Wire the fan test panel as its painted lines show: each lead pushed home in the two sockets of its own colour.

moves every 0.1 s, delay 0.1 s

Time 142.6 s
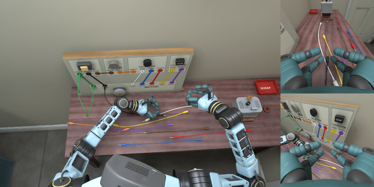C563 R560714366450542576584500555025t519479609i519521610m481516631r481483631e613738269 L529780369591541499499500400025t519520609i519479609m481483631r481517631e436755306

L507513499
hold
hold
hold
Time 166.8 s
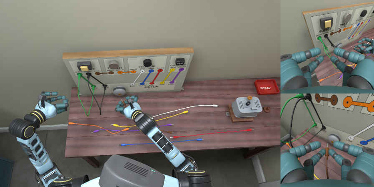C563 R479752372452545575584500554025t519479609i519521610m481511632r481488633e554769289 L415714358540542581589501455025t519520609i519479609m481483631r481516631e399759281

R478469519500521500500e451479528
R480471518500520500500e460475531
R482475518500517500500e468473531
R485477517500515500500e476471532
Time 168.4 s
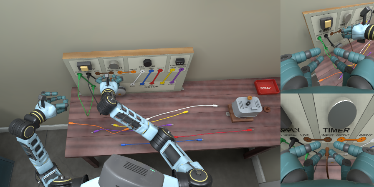C563 R464731394495546589600499506025t519479609i519521610m481511632r481488633e527743316 L415714358540542581589501455025t519520609i519479609m481483631r481516631e399760281

hold
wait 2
R502499500
hold
hold
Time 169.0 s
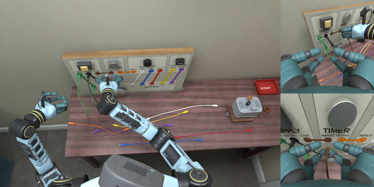C563 R464731394495546589600499506025t519479609i519521610m481511632r481488633e527743316 L415714358540542581589501455025t519520609i519479609m481483631r481516631e399760281

R502499499
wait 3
R501499500
R502498502498498500500
R502498505496496500500
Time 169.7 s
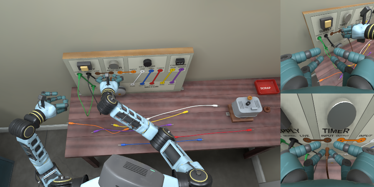C563 R464731394495546589600499506025t519479609i519521610m481511632r481488633e527743316 L415714358540542581589501455025t519520609i519479609m481483631r481516631e399760281

R502498506495496500500
R502499506
R501499506498498501500
R501499505
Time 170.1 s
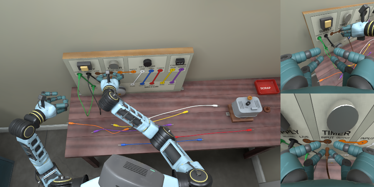C563 R464731396492549587600500510025t519479609i519521610m481511632r481488633e527742317 L415714358540542581589501455025t519520609i519479609m481483631r481516631e399760281

R501499504
R501499504
R501499505
R500499506
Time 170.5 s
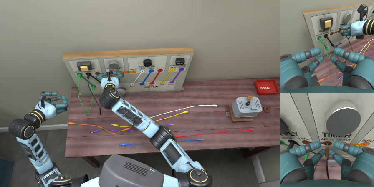C563 R464731398491550586599500511025t519479609i519521610m481511632r481488633e527741318 L415714358540542581589501455025t519520609i519479609m481483631r481516631e399760281

R500499506e501493505
R501499507e502492506
Re502493506
R501499505
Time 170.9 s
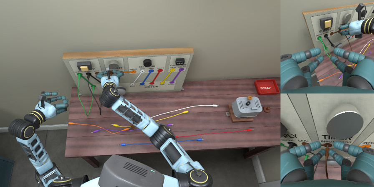C563 R464731400491550586599500511025t519479609i519521610m481510632r481488633e528739319 L415714358540542581589501455025t519520609i519479609m481483631r481516631e399759281

R501500504
hold
hold
hold
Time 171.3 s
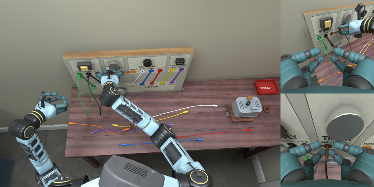C563 R464731400491550586599500511025t519479609i519521610m481510631r481488633e528739319 L415714358540542581589501455025t519520609i519479609m481483631r481516631e399759281

hold
hold
Rm500507500r500496500
Rm500508499r500494500
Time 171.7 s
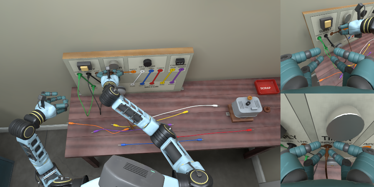C563 R464731400491550586599500511025t519479609i519521610m481510631r481488633e528739320 L415714358540542581589501455025t519520609i519479609m481483631r481516631e399759281

Rr500492500
Rm500506500r500495500
Rm500502500r500499499
Rm500500501r500502499
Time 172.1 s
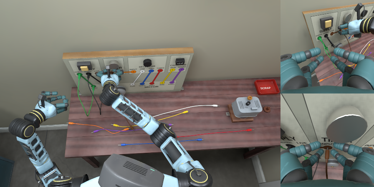C563 R464731402491550586599500511025t519479609i519521610m481517630r481482633e528739320 L415715359540542581589501455025t519520609i519479609m481483631r481516631e399760281

hold
Rm500499500r500501499
Rm500499500
hold
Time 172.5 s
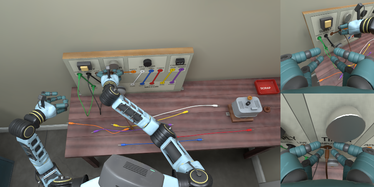C563 R464731401491550586599500511025t519479609i519521610m481517631r481483631e528739320 L415714358540542581589501455025t519520609i519479609m481483631r481516631e399760281

hold
R501502489502503500500
R501505481504506500500
R501505481
hold
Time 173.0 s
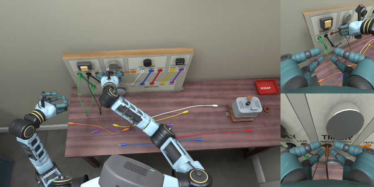C563 R464732399493548587600500508025t519479609i519521610m481517631r481483631e528740319 L415714358540542581589501455025t519520609i519479609m481483631r481516631e399760281

hold
hold
hold
hold
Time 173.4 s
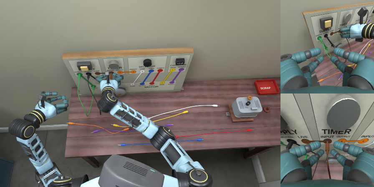C563 R464733396495547588600500506025t519479609i519521610m481517631r481483631e528742317 L415714358540542581589501455025t519520609i519479609m481483631r481516631e399760281

Rm500493500r500508500
Rm500489498r500511498
Rm500489498r500511498
R501499499
Rm500489496r500510496
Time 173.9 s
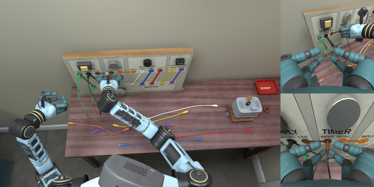C563 R464732396495547588600500506025t519479609i519521610m481510631r481490631e528742317 L415714358540542581589501455025t519520609i519479609m481483631r481516631e399760281

Rm500487495r500514494
Rm500486494r500515493
Rm500485493
Rr500515493
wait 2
R501500505
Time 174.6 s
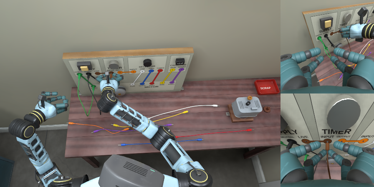C563 R464732396495547588600500505025t519479609i519521610m481509631r481492631e528742317 L415714358540542581589501455025t519520609i519479609m481483631r481516631e399760281

R501500510
R500500515
R500501516
R500502515m500494498r500505498
